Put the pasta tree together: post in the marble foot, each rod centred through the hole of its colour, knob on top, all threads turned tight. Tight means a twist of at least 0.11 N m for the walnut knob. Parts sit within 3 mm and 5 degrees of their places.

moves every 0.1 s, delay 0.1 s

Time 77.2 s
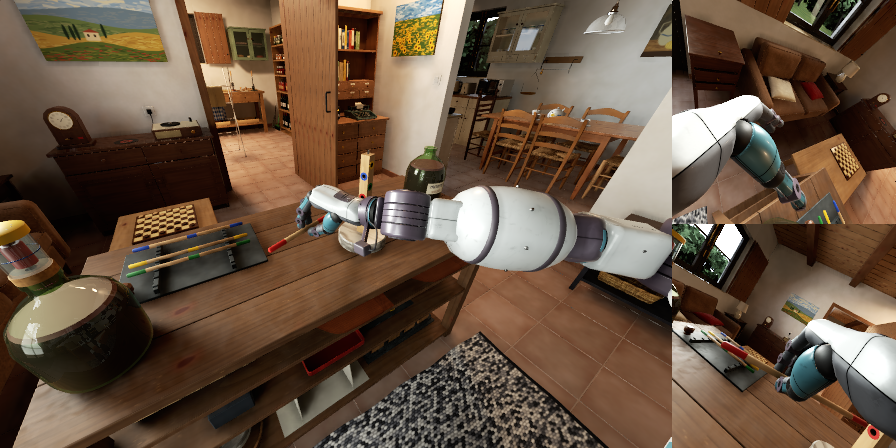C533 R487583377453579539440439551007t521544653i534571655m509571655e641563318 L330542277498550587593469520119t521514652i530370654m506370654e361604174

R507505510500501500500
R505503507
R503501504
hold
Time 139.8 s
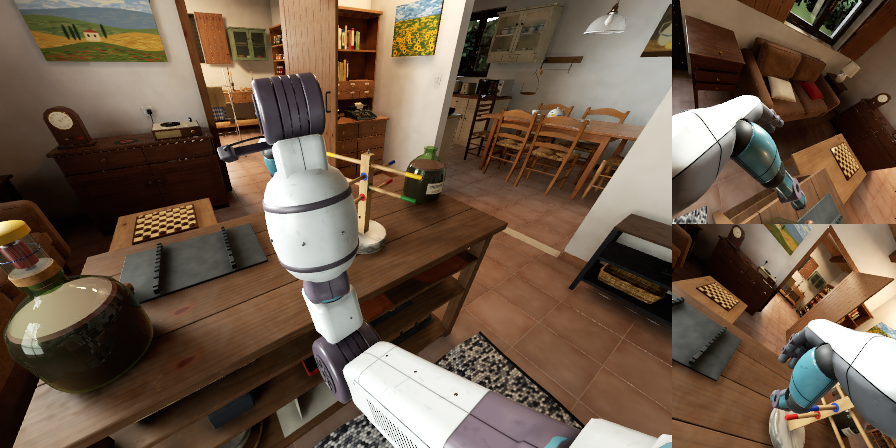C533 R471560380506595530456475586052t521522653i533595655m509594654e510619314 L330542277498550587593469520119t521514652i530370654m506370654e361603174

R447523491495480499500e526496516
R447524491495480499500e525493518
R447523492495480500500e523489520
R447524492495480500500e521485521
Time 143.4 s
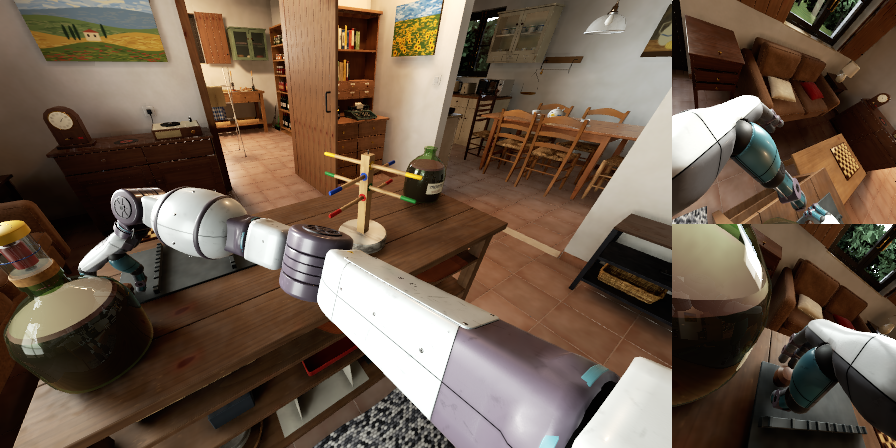C533 R364622361499600500403499476052t521522653i533595655m509594654e494573331 L330542277498550587593469520119t521514652i530370654m506370654e361604174

Rt500504500i500497500m500497500
Rt500508500i500493500m500493500
Rt500511500i500490500m500490500
Rt500511500i500489500m500489500
Rt500509500i500489500m500490500
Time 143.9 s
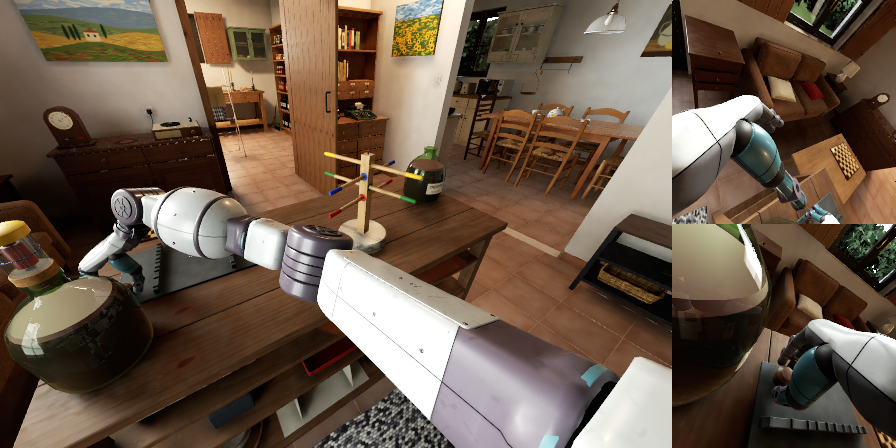C533 R364622361499600500403499476035t522531653i533586655m509586654e494573331 L330542277498550587593469520119t521514652i530370654m506370654e361604174

Rt500505499i500497499m500497499
Rt501518494i499493497m499493496
Rt503529490i498489496m499488494
Rt502521493i499491497m499490496
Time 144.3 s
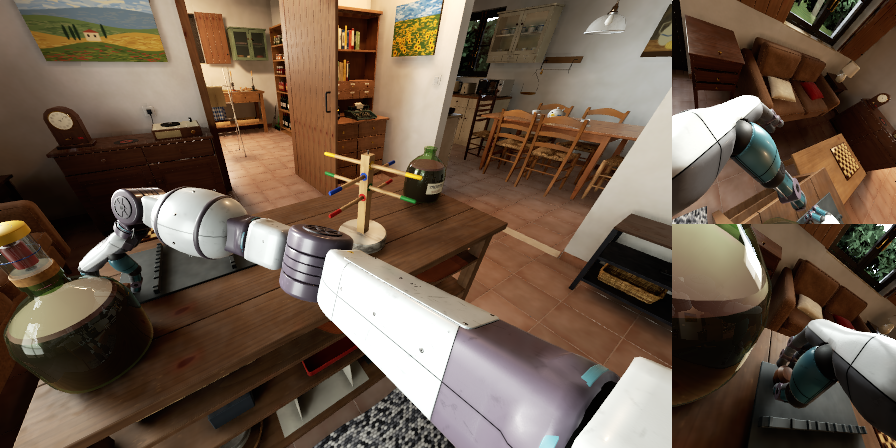C533 R364622361499600500403499476027t522535652i533582654m509583654e494573331 L330542277498550587593469520119t521514652i530370654m506370654e361604174

Rt502521494i499488497m500488496
hold
hold
Rt501522494m499488496
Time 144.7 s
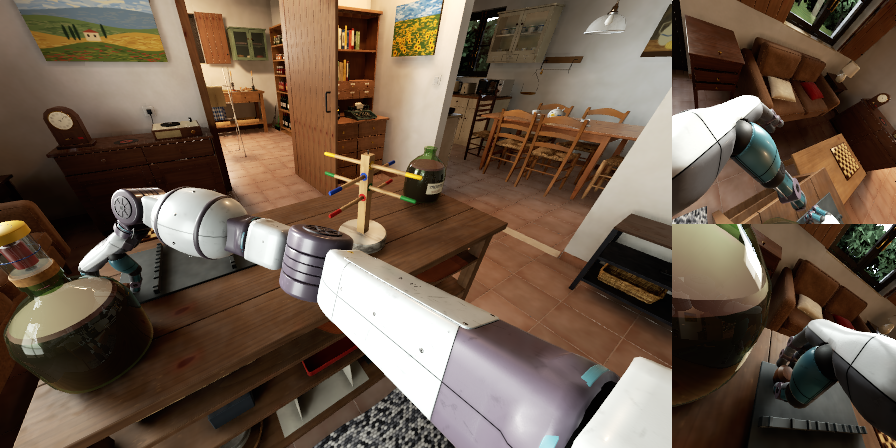C533 R364622361499600500403499476026t522535652i534581654m509583654e494573331 L330542277498550587593469520119t521514652i530370654m506370654e361604174

R500496500
R500490500e502488505
R505482502e508482511
R513475506500501500500t502524493m499488496
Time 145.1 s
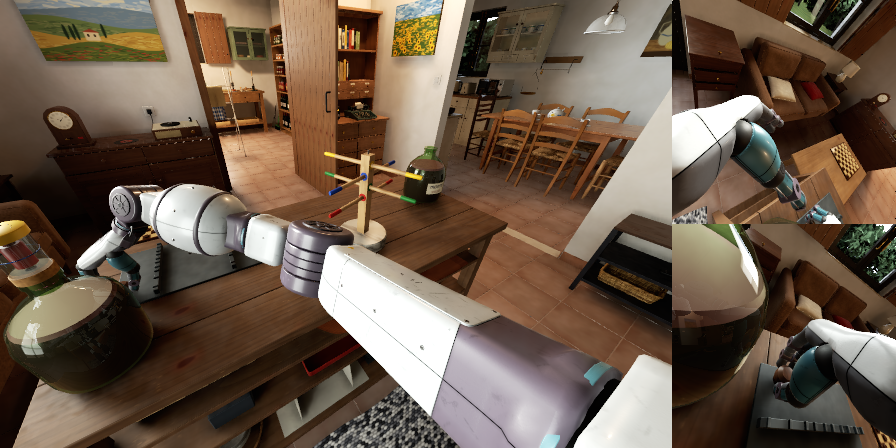C533 R364619360499600500403499476026t522535653i534581654m509582654e494572331 L330542277498550587593469520119t521514652i530370654m506370654e361604173

R526473510t502527491i498487496m500486495
R538474515499502500500t502526491
R546476518499502500500t502524493i498489497m500488496
R549476519499502500500t502527491i498487496m499486495e547494522
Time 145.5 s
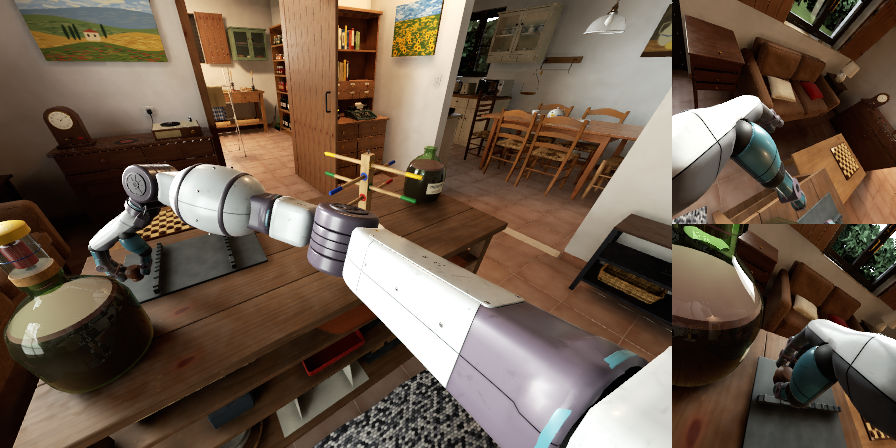C533 R377608365499600500402499479026t522535653i534581654m509582654e505567339 L330542277498550587593469520119t521514652i530370654m506370654e361604174

R549476519499502499500t503530489i497485496m499484494e546495518
R548475519500502499500t503532488i497484495m499483493e543499514
R548477518499502499500e541499512
R548476519499502499500e542494511
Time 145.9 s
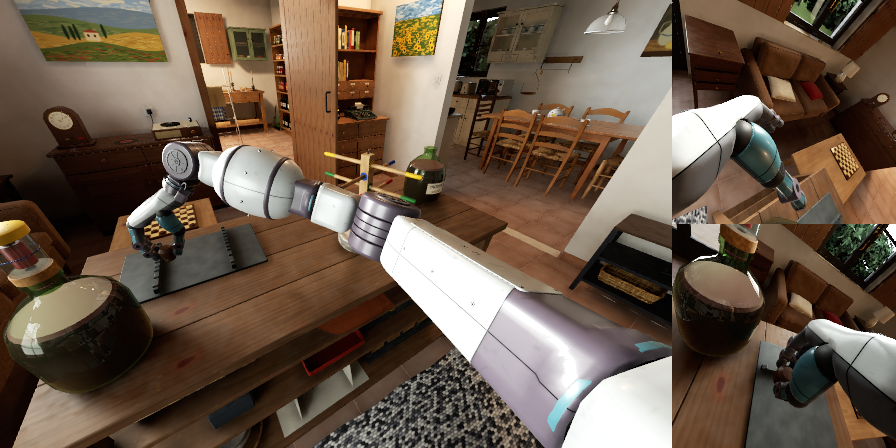C533 R397597373499600501402499481025t522536652i534581654m508582654e525566347 L330542277498550587593469520119t521514652i530370654m506370654e361604174

R549476520499502499500e541491510
R549476519499502499500
R548476519500502500500
R548476519500502500500
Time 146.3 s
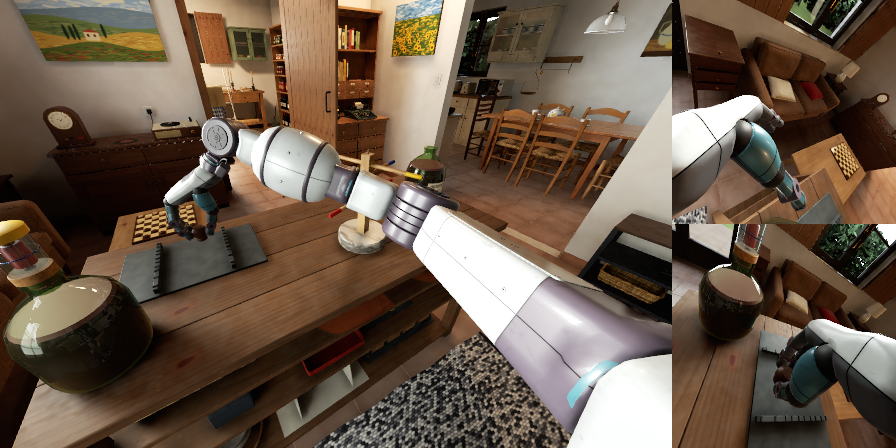C533 R417587381499600500401499485025t522536652i534581654m508582654e543563351 L330542277498550587593469520119t521514652i530370654m506370654e361604174

R548476519499502499500e536488504
R548476519499502499500e537488502
R548476519499502499500e534489501
R548476519500502499500e535490499
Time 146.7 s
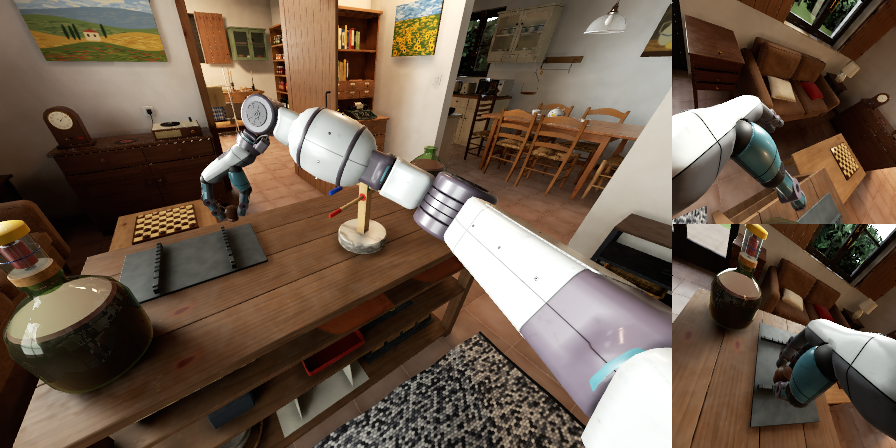C533 R438577388499600500401499488025t522536652i534581654m508582654e559559353 L330542277498550587593469520119t521514652i530370654m506370654e361604174

R548476519500502499500e532489499
R548477519500502499500t502529490i498485495m500485494e531489498
R547476519499503500500m500484494e530489497
R547476519t502531488i498484495e527489497
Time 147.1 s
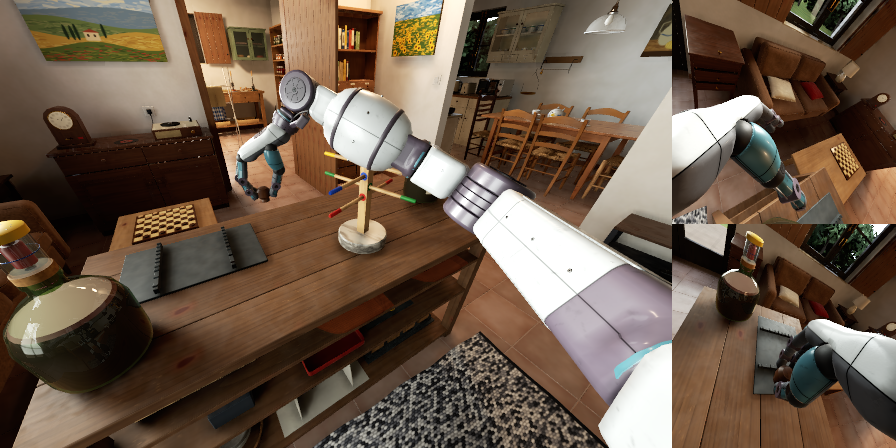C533 R458567396499600500400499491025t522536653i534581654m508582654e574555352 L330542277498550587593469520119t521514652i530370654m506370654e361604174

R548476519500502499500t502529490i497486496m500485494e527487496
R548476519500502499500t501523493i498489497m500488496
R547476519500502499500t501522493
R547477519500502499500
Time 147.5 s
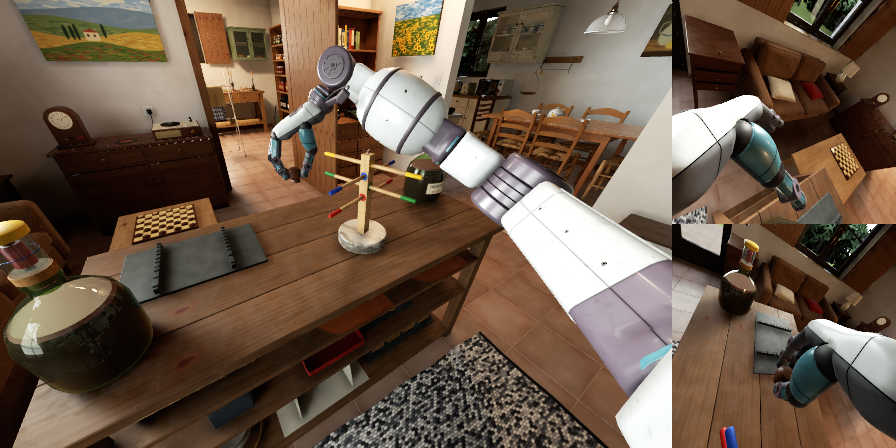C533 R479557404499600500400499494025t522536653i534581654m508582654e586551351 L330542277498550587593469520119t521514652i530370654m506370654e361604174

R547476519500503499500t501527491i498487496m500486494
R547476519t501521494i498489497m501488496e520485494
R548476518500502500500
R548475519500502500500
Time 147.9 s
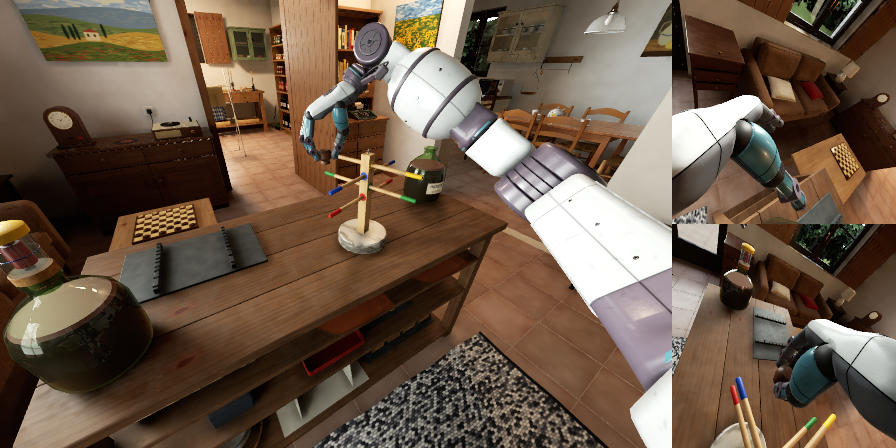C533 R499546412500600500400500497026t522535653i534581654m509582654e595546348 L330542277498550587593469520119t521514652i530370654m506370654e361604174

R547479521500504499500t501522493e516482494
R546483524500507499500t501526492i498488497m499487495e516481494
R541488523500508499500t502529490i497486496m499485494
R532494520501508499500t501525492i497488497m499487495
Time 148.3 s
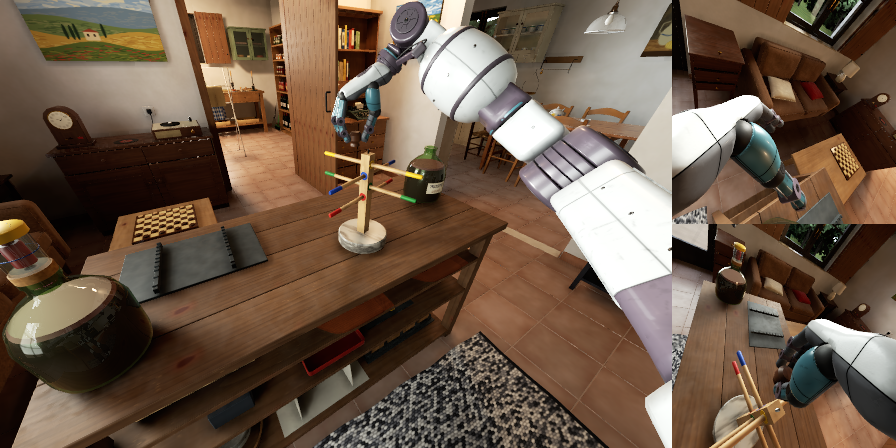C533 R519538421499600499400499505026t521535653i534581654m509582654e602539346 L330541277498550587593469520119t521514652i530370654m506370654e361603174

R520498514501506499500t502529490i497486495m500485494
R508500506t502525492i498488496m500487495
Rt502524492
Rt501522493i498490497m500488496
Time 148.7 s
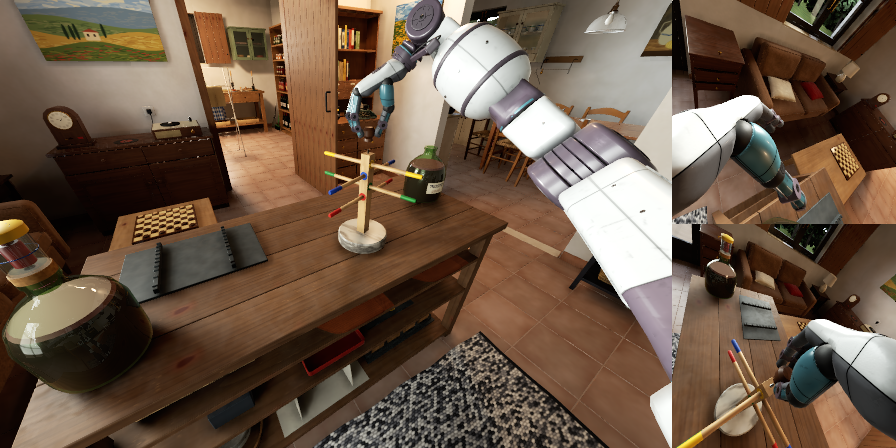C533 R527537425500600500401500511026t521535653i533581654m509582654e604537345 L330541277498550587593469520119t521514652i530370654m506370654e361603174

hold
R500502500
R501505499
R502508499500501500500
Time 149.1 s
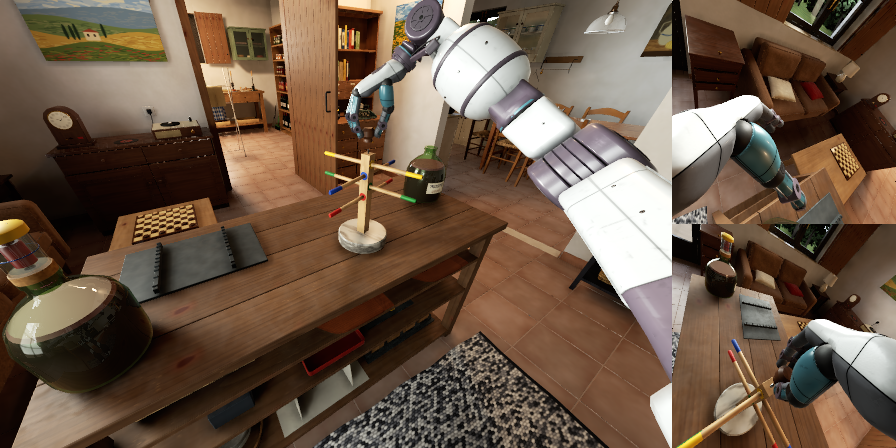C533 R526537425500600500401500511026t521535653i533581654m509582654e604538345 L330541277498550587593469520119t521514652i530370654m506370654e361603174

R503508498
R502506499
R501503499
hold
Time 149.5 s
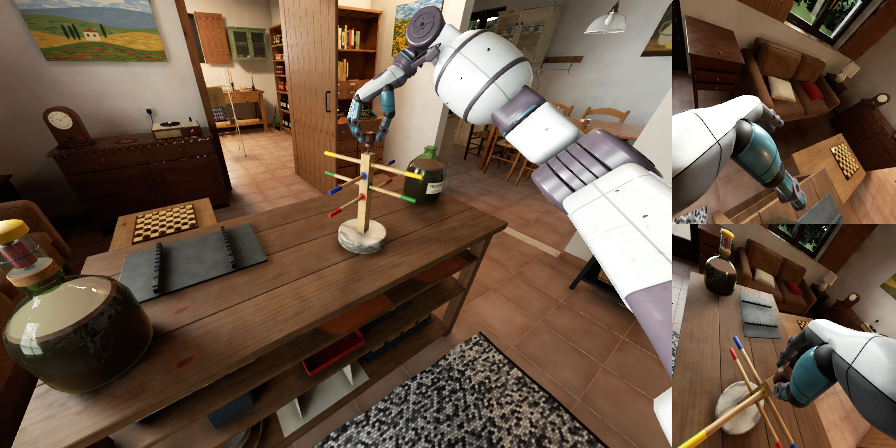C533 R527540425500600500401500512026t521535653i533581654m509582654e606539344 L330541277498550587593469520119t521514652i530370654m506370654e361603174

hold
hold
R500501501
hold
R500502500500499500500
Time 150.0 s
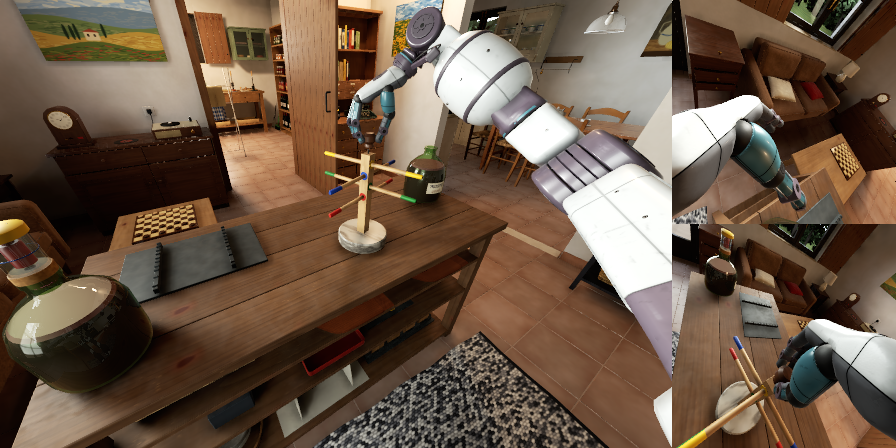C533 R527541425500600500401500512026t521535653i533581654m509582654e607540344 L330541277498550587593469520119t521514652i530370654m506370654e361603174

R501502500
R501503500
R500504500
R500505500
